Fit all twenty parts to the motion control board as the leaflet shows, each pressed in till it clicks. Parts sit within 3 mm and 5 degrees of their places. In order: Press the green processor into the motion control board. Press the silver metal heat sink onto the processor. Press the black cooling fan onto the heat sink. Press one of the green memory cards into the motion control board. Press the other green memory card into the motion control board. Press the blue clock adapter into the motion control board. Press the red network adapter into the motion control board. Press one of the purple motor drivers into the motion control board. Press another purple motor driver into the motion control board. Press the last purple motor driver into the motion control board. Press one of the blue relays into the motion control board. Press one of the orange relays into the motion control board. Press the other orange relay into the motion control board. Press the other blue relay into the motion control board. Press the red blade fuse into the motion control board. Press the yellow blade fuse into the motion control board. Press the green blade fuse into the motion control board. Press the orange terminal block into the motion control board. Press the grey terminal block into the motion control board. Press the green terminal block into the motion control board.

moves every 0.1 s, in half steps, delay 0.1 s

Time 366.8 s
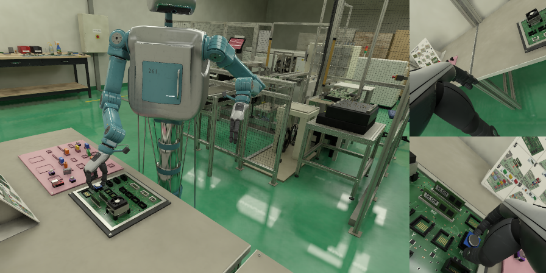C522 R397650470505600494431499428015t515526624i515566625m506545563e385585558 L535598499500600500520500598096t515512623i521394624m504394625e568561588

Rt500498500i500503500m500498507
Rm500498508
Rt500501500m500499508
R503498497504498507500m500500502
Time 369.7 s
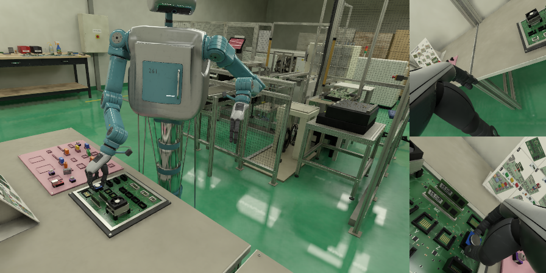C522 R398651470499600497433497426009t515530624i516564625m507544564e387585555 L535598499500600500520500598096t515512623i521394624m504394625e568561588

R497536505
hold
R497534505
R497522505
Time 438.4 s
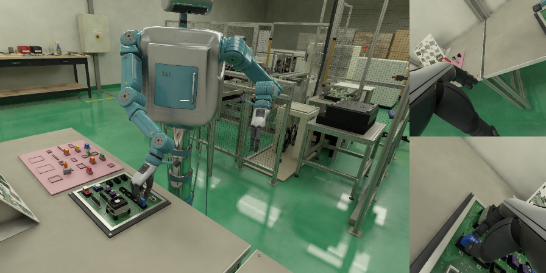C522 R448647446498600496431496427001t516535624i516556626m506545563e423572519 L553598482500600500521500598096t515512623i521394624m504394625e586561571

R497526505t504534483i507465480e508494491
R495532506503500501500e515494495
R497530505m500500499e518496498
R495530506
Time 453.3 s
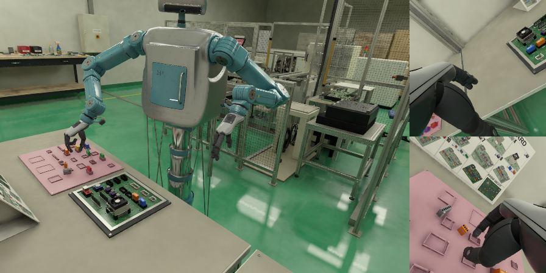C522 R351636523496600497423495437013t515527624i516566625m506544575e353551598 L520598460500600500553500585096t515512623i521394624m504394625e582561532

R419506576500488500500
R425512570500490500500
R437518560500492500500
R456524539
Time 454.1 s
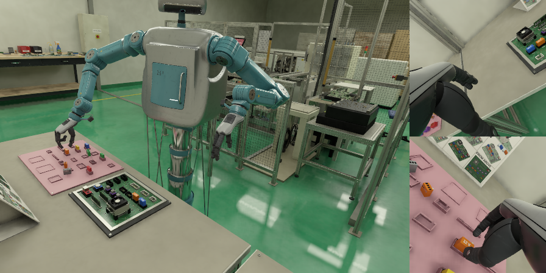C522 R330642543497600497430495429013t515527624i516566625m506544575e352542612 L520598459500600500553500585096t515512623i521394624m504394625e582561532

hold
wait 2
R501500497e498498494
Re498498494
hold
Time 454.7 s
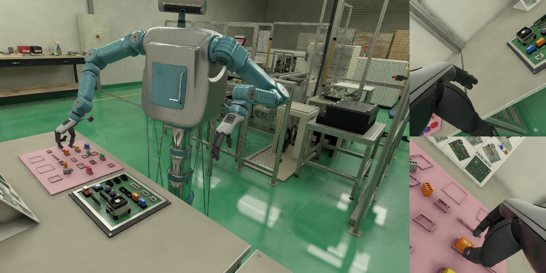C522 R330643543496600497429495429013t515527624i516566625m506544575e351542611 L520598460500600500553500585096t515512623i521394624m504394625e582561532

R500500500
hold
R500502500
R498512501
R498524501
R498526501
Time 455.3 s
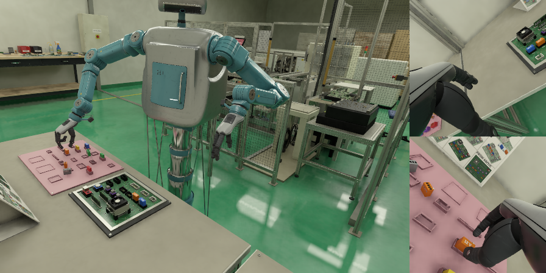C522 R330643543496600497429495429013t515527624i516566625m506544575e352543611 L520598459500600500553500585096t515512623i521394624m504394625e582561532

R500520500499500498500
hold
R500502500
hold
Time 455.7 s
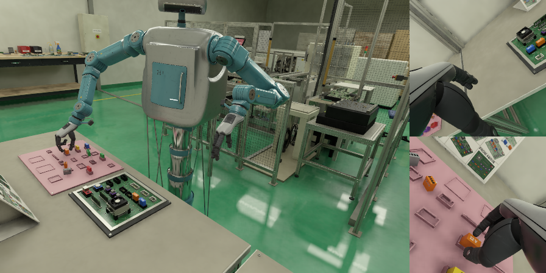C522 R329648543497600497429496429013t515527624i516566625m506544575e352546609 L520598459500600500553500585096t515512623i521394624m504394625e582561532

Rt500504500i500497500
hold
Rt500504500
Rt500503500i500497500
Rt500503500
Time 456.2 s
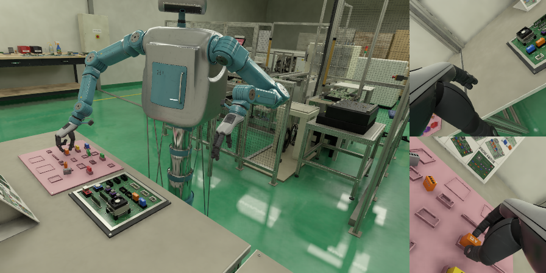C522 R329648543497600496429496429008t515531624i516564625m506544575e352546609 L520598459500600500553500585096t515512623i521394624m504394625e582561532

Rt500503500i500497500
Rt500503500i500497500
Rt500503500i500497500
Rt499503500i500496500
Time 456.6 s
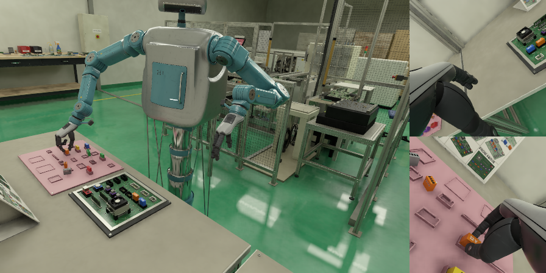C522 R329648543497600496429496429003t516534624i516560625m506544575e352546609 L520598459500600500553500585096t515512623i521394624m504394625e582561532

Rt500502499i500498499m500500499
Rt501507498i501493498m500500497
Rt501511496i502489496
Rt501511496m500500497
Rt501512496i502489496m500500497
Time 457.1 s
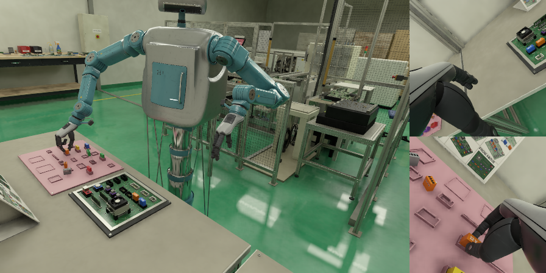C522 R329648543497600497429496429002t515535624i516559625m506544573e352546609 L520598459500600500553500585096t515512623i521394624m504394625e582561532

Rm500500497
Rm500500497
Rm500500497
R500496500
R500490500m500500497
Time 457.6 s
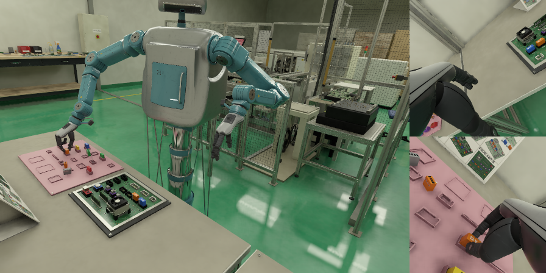C522 R329648543497600497429496429001t515536624i516559625m506544568e352546609 L520598459500600500553500585096t515512623i521394624m504394625e582561532

R503478497
R508462493m500500497
R527456479
R554462458
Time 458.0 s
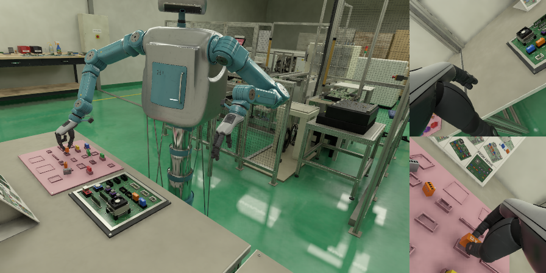C522 R330643542497600496429495429001t515536624i516559625m506544565e352543611 L520598459500600500553500585096t515512623i521394624m504394625e582561532

R574474441e496512474
R583488432e499528458
R587496429e505540450
R587500431e510546446
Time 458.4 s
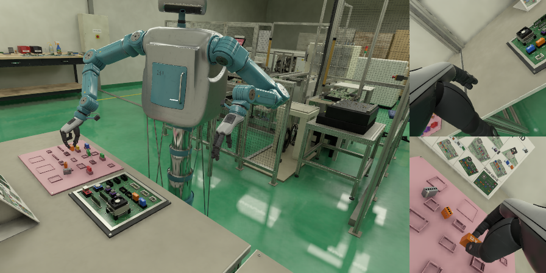C522 R344637531497600496429495429001t515536624i516559625m506544564e351544606 L520598460500600500553500585096t515512623i521394624m504394625e582561532

R588500432e515548441
R589500430498498501500e520548437
R587500431e526548431
R587500431500500500500e532548429
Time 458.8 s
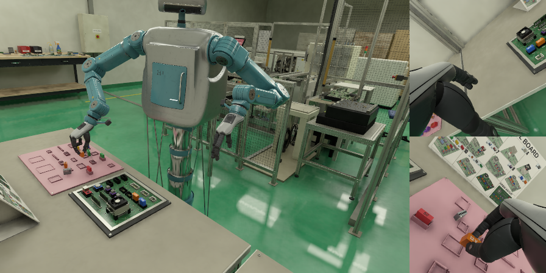C522 R361637518497600496429495429001t515536624i516559625m506544564e354554594 L520598460500600500553500585096t515512623i521394624m504394625e582561532

R587500431e537546425
R587500431e543542424
R587500431e549538424
R587500431e556534424
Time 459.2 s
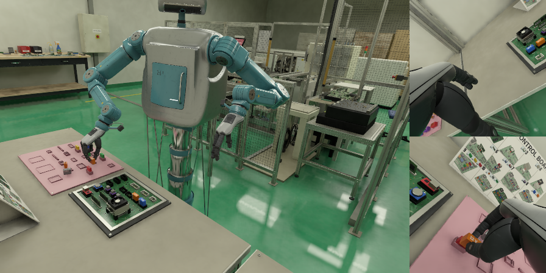C522 R382637501497600496430495429001t515536624i516559625m506544564e362564578 L520598460500600500553500585096t515512623i521394624m504394625e582561532

R587500431e562528424
R588498432e566524425
R588498432e571518427
R587500431e576514430
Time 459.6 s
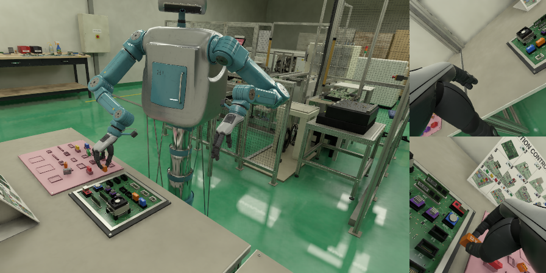C522 R400637486497600496430495429001t515536624i516559625m506544564e375571561 L520598459500600500553500585096t515512623i521394624m504394625e582560532

R587500431e583508430
R587502431e588502434
R583508436e591496442
R572516444e587492451
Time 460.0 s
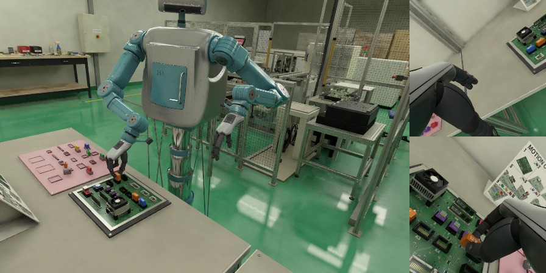C522 R417637473497600496430495429001t515536624i516559625m506544564e393572546 L520598459500600500553500585096t515512623i521394624m504394625e582561532

R552524458e575492466
R530530476
R513526489
R505512496
